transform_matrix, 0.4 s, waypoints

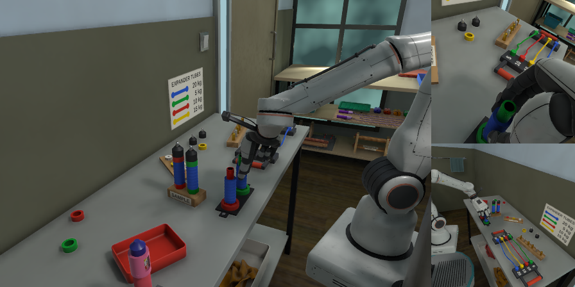R 449 116 83, 24 12 -96, 49 -87 1, 24, tips 22 43 176, 35 89 178, 9 88 178, -15 61 80, -31 60 72. Base. Camera -74 828 567, 61 -68 -41, -75 -66 -1
matrix: 0.835 0.494 0.243 0.449 0.478 -0.870 0.123 0.116 0.272 0.013 -0.962 0.083; gripper: 0.024; thumb: 0.022 0.043 0.176; index: 0.035 0.089 0.178; middle: 0.009 0.088 0.178; ring: -0.015 0.061 0.080; little: -0.031 0.060 0.072
base: 0.000 0.000 0.000

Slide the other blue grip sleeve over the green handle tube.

matrix: 0.837 0.492 0.240 0.449 0.476 -0.871 0.123 0.117 0.270 0.011 -0.963 0.084; gripper: 0.037; thumb: 0.022 0.036 0.176; index: 0.035 0.097 0.178; middle: 0.009 0.096 0.178; ring: -0.015 0.060 0.082; little: -0.031 0.059 0.074
